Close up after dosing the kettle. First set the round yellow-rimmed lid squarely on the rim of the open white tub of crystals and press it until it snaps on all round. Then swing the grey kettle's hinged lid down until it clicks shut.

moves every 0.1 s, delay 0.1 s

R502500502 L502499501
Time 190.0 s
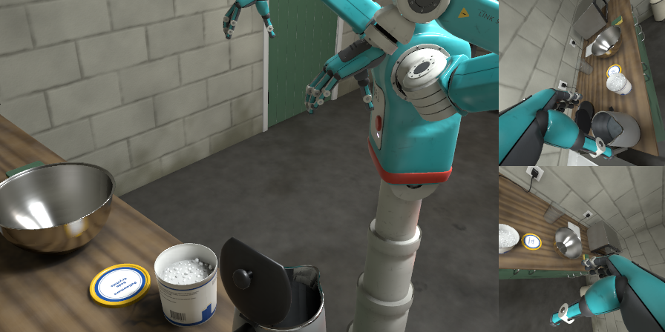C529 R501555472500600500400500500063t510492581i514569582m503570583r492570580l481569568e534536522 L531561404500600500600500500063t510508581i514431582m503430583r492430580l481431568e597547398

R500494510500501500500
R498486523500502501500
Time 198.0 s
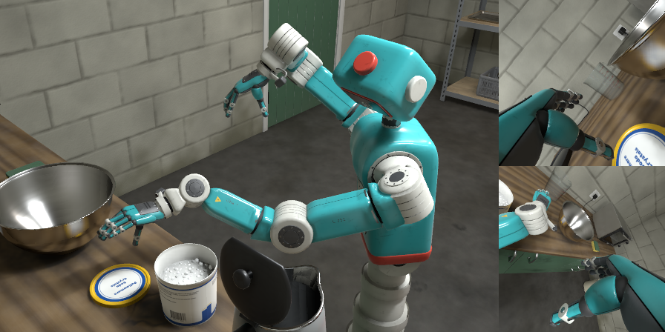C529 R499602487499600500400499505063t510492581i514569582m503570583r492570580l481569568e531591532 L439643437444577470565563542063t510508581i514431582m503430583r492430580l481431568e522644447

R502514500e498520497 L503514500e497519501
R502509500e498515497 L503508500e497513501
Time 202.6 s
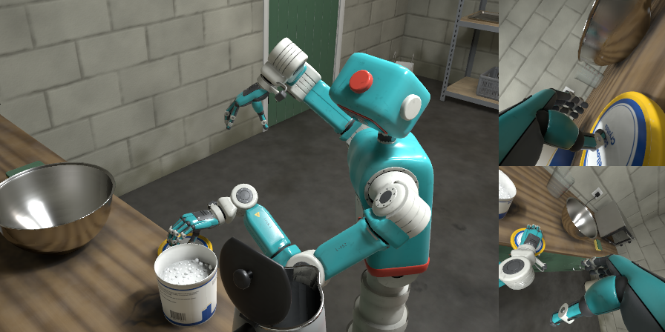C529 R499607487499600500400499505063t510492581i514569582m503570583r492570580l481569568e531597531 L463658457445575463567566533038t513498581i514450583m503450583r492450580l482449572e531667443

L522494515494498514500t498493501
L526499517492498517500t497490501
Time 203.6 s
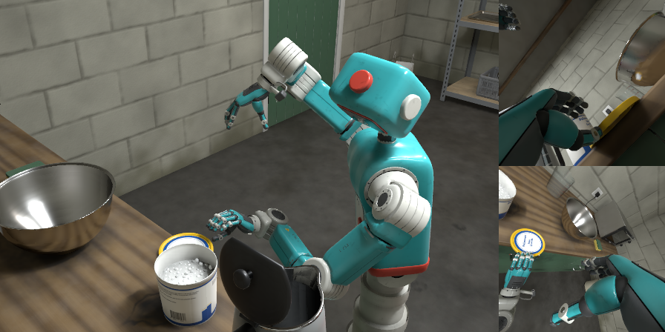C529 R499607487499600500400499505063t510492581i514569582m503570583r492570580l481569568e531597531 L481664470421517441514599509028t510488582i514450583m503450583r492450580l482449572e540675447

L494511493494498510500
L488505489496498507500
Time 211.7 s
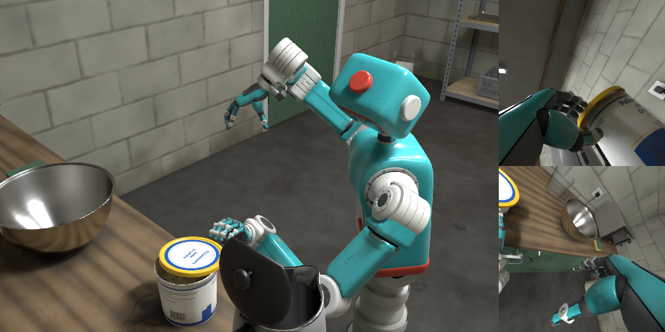C529 R499607487499600500400499505063t510492581i514569582m503570583r492570580l481569568e531597531 L483646438448509415504600508031t510490582i514449583m503449582r492448580l481447572e538672431

L497498492
L497498492
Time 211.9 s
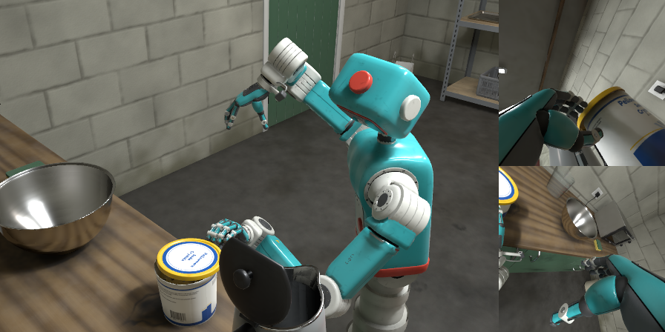C529 R499607487499600500400499505063t510492581i514569582m503570583r492570580l481569568e531597531 L482646436448509415504600508031t510490582i514449583m503449582r492448580l481447572e538672430

L497498493
hold
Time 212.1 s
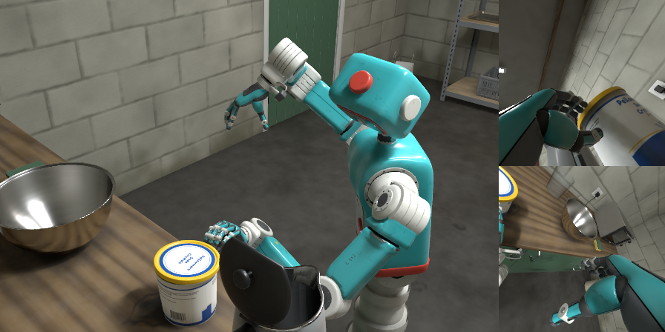C529 R499607487499600500400499505063t510492581i514569582m503570583r492570580l481569568e531597531 L481646434448509415504600508031t510490582i514449583m503449582r492448580l481447572e538672429

hold
hold
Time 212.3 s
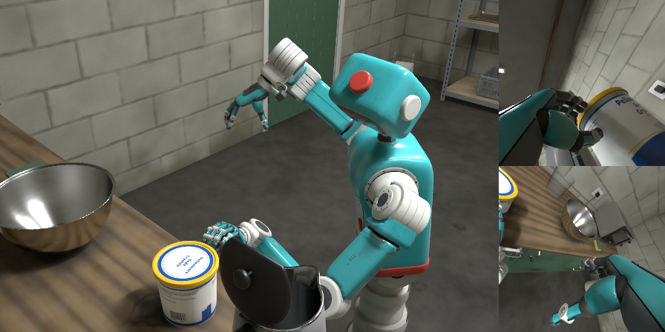C529 R499607487499600500400499505063t510492581i514569582m503570583r492570580l481569568e531597531 L481645435448509415504600508031t510490582i514449582m503449582r492448580l481447572e538672429

hold
R502498500 L501500499
R502494500e499497499 L501501499e501495502
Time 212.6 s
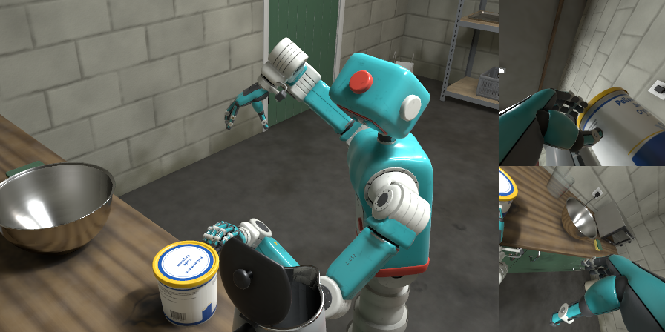C529 R499606487499600500400499505063t510492581i514569582m503570583r492570580l481569568e531597531 L481646435448509415504600507031t510490582i514449582m503449582r492448580l481447572e538672429

R502489500e499492499 Le502491503
R502486500e499488499 Le503487503
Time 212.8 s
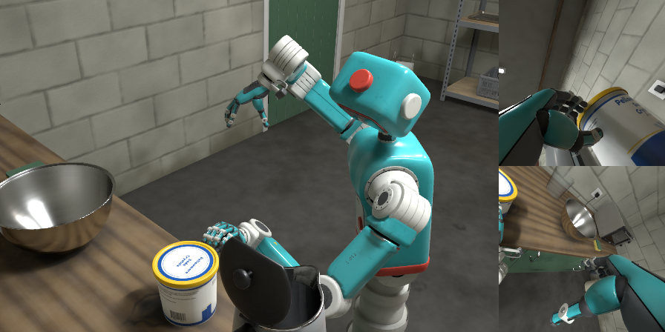C529 R499603487499600500400499504063t510492581i514569582m503570583r492570580l481569568e531595531 L481646435448509415504600508031t510490582i514448583m503449582r492448580l481447572e539670430

R501485500e500487499 Le503486504
R501485500e500487499 L501499500e503487504
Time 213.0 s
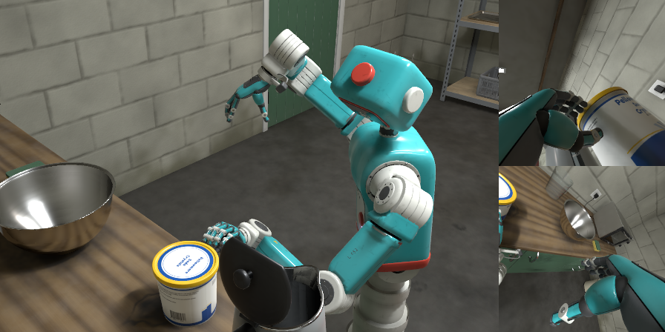C529 R499601487499600500400499504063t510492581i514569582m503570583r492570580l481569568e531592531 L481646435448509415504600507031t510490582i514448583m503449582r492448580l481447572e540667430

R501488500e500490499 Le502489504
R501493500e499494499 Li500501501
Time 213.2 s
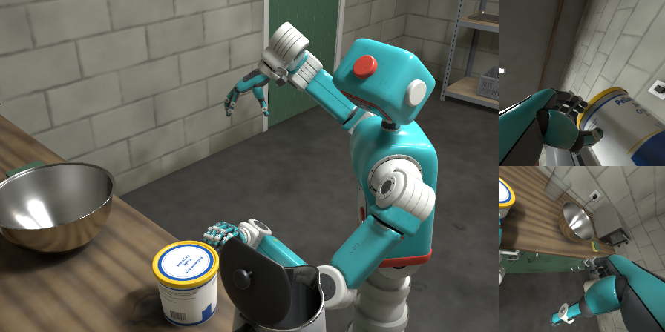C529 R499598487499600500400499505063t510492581i514569582m503570583r492570580l481569568e531589531 L481646435448509415504600507031t510490582i514449583m503449582r492448580l481447572e540665431

L501499499
R501500500
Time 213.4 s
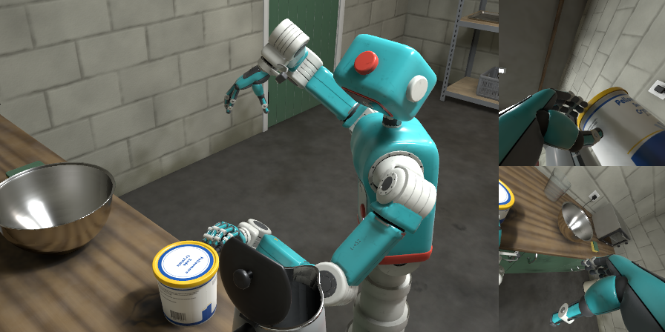C529 R499598487499600500400499505063t510492581i514569582m503570583r492570580l481569568e531589531 L481646435448509415504600507031t510490582i514449583m503449582r492448580l481447572e541664431

hold
hold
L503492500506505496500i500501499
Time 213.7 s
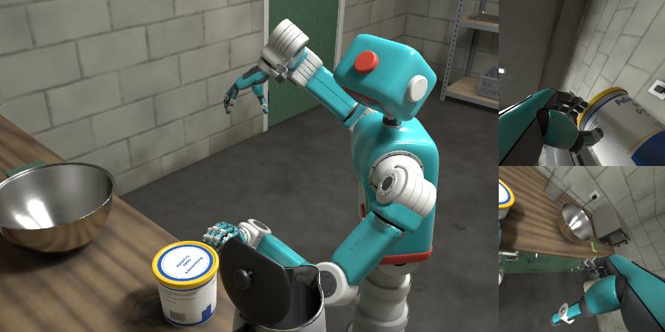C529 R499598487499600500400499505063t510492581i514569582m503570583r492570580l481569568e531589531 L481646435448509415504600507031t510490582i514449583m503449582r492448580l481447572e541664431

L504485501511510493500
L504483501512512491500
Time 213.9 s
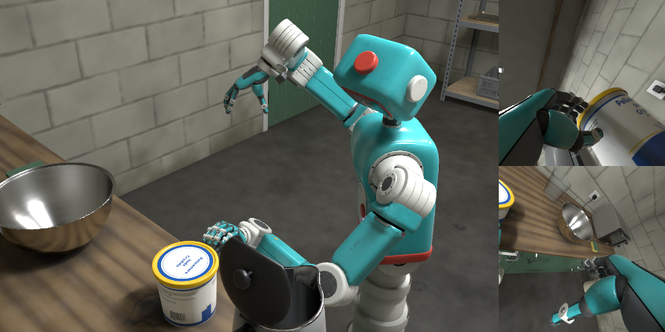C529 R499598487499600500400499505063t510492581i514569582m503570583r492570580l481569568e531589531 L481644435445516418509599513030t510490582i514450583m503449582r492448580l481447572e542664429

L504483501512512491500i500499500
L504483501512512490500
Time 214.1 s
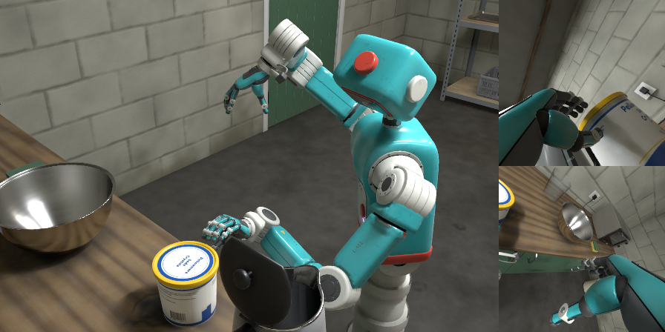C529 R499598487499600500400499504063t510492581i514569582m503570583r492570580l481569568e531589531 L482640435438529427519596522030t510490582i514450583m503449582r492448580l481447572e542664428

L503483501511512489500
L502485500511511489500
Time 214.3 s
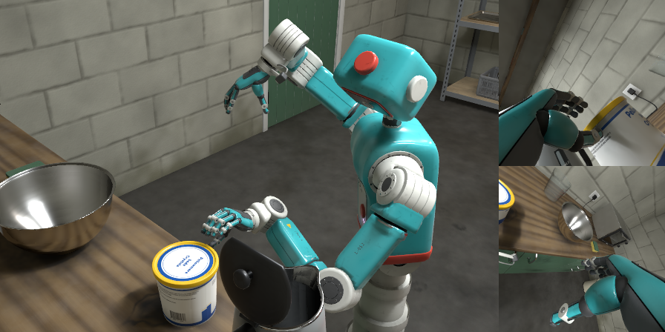C529 R499598487499600500400499505063t510492581i514569582m503570583r492570580l481569568e531589531 L482638435435538434526593527031t510490582i514449583m503449582r492448580l481447572e542664427

L501486498510511489500
L500488496510512488500
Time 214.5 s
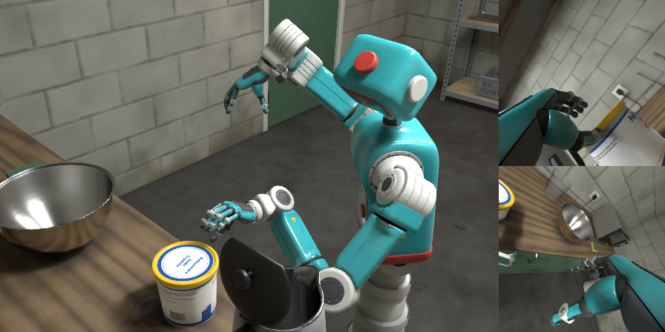C529 R499598487499600500400499505063t510492581i514569582m503570583r492570580l481569568e531589531 L482635435434548442536588532031t510490582i514449583m503449582r492448580l481447572e541663427

L499490494509512488500
L498491493509512487500e492489491
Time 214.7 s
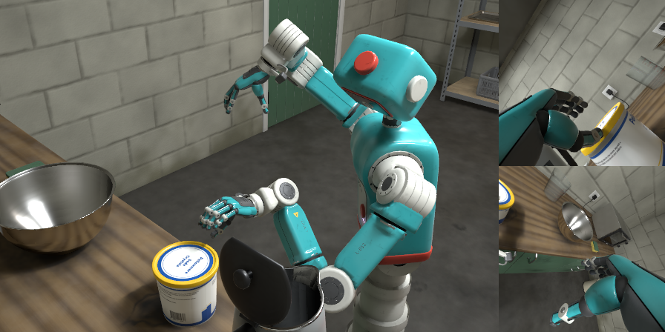C529 R499598487499600500400499505063t510492581i514569582m503570583r492570580l481569568e531589531 L481633434434560454549580534031t510490582i514449583m503449582r492448580l481447572e540661426

L497492492508512487500
L496493491508512486500
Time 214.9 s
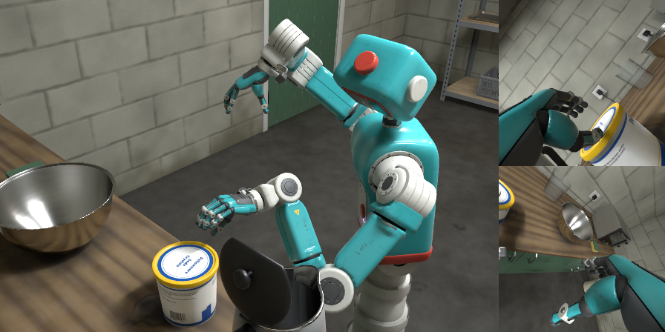C529 R499598487499600500400499505063t510492581i514569582m503570583r492570580l481569568e531589531 L480631433437569464560573534031t510490582i514449583m503449582r492448580l481447572e538659423

L496494491507512486500
L496496491507512486500
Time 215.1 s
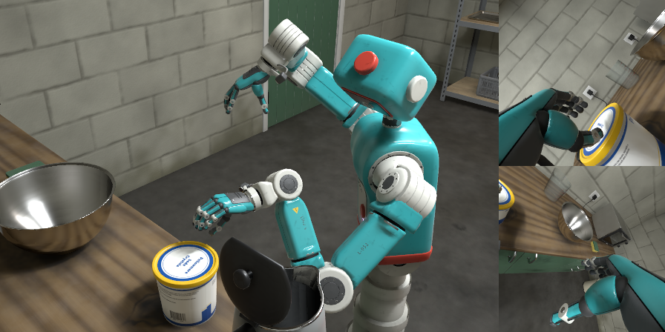C529 R499598487499600500400499505063t510492581i514569582m503570583r492570580l481569568e531589531 L479630431442577473570564532031t510490582i514449583m503449582r492448580l481447572e536656422

L495497491506512486500
L495498491505512485500
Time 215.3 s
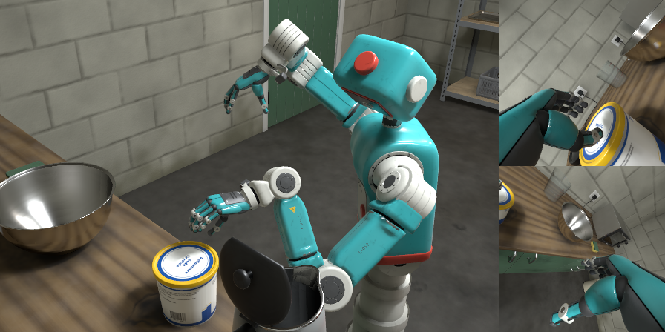C529 R499598487499600500400499505063t510492581i514569582m503570583r492570580l481569568e531589531 L478630429448584482579555528031t510490582i514449583m503449582r492448580l481447572e535654421

L495499491504512485500
L495500491504512485500
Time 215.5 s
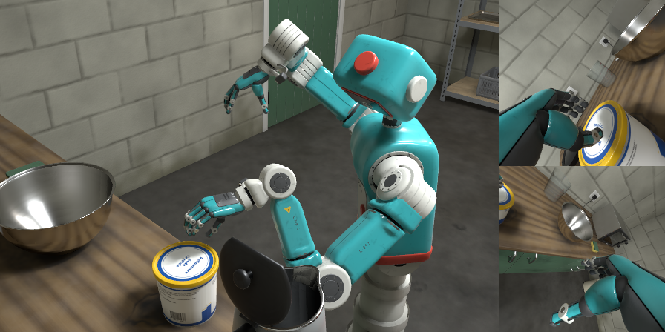C529 R499598487499600500400499505063t510492581i514569582m503570583r492570580l481569568e531589531 L477630427455588487585547524031t510490582i514449583m503449582r492448580l481447572e533651420

L494501491503512485500
L494502491502512485500
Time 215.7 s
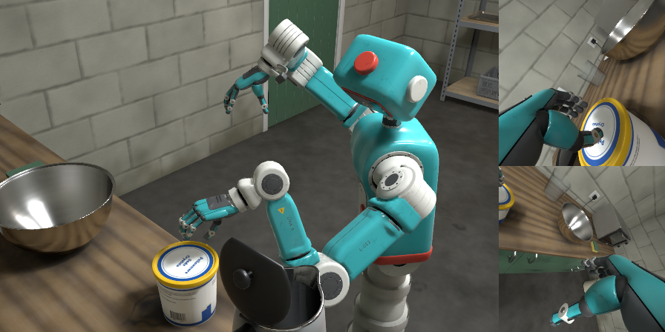C529 R499598487499600500400499505063t510492581i514569582m503570583r492570580l481569568e531589531 L476630425466594494593534515031t510490582i514449583m503449582r492448580l481447572e532647419

L494502491502512485500
L494502491501512485500
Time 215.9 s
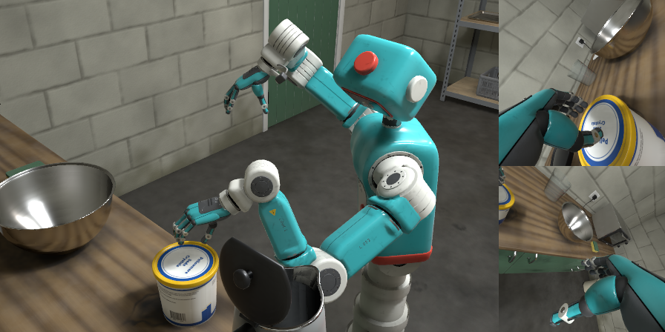C529 R499598487499600500400499505063t510492581i514569582m503570583r492570580l481569568e531589531 L475631423474596497596526509031t510490582i514449583m503449582r492448580l481447572e530644418

L495504492500512485500
L496509494500510487500
